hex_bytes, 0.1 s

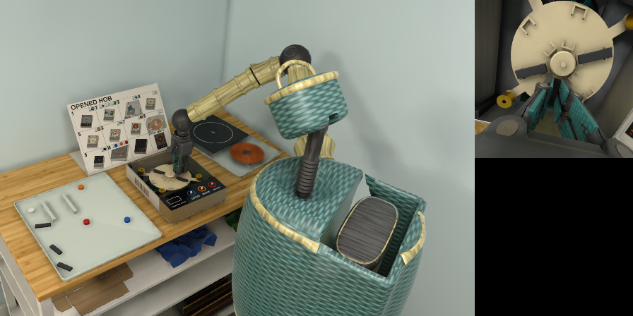R -119 1166 1580, 0 100 0, -63 0 78, 13. Base. Camera 1233, 6 57 82, 100 -10 0

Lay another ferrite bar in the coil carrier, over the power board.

8017FB7FB800800800BF4800800800
